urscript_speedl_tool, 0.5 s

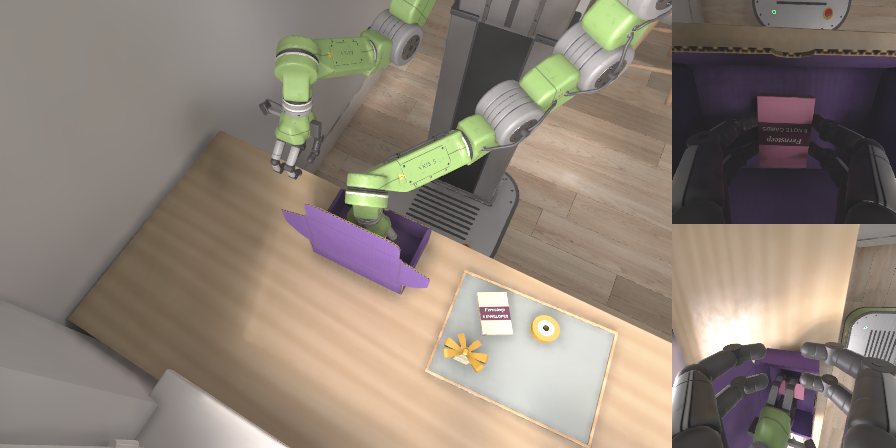R -140 886 571, -12 95 -29, 46 31 83, 33, tips 19 -25 130, 18 25 131, -18 25 131, -18 -25 131. L 14 1027 444, 1 100 1, 87 -1 -49, 52, tips 18 35 147, 18 -33 146, -18 -34 146, -18 34 146. Base. Camera 1055, -6 90 43, 100 6 0

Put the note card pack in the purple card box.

speedl(in_tool([0.000, 0.000, 0.000, 0.00, 0.00, 0.00]), a=5) # right
rq_move(186) # right
set_thumb([0.000, 0.000, 0.000]) # right
set_index([0.000, 0.000, 0.000]) # right
set_middle([0.000, 0.000, 0.000]) # right
set_ring([0.000, 0.000, 0.000]) # right
speedl(in_tool([0.000, 0.001, 0.010, 0.00, 0.00, 0.00]), a=5) # left
rq_move(179) # left
set_thumb([0.000, 0.000, 0.000]) # left
set_index([0.000, 0.000, 0.000]) # left
set_middle([0.000, 0.000, 0.000]) # left
set_ring([0.000, 0.000, 0.000]) # left
set_base([0.000, 0.000, 0.000])
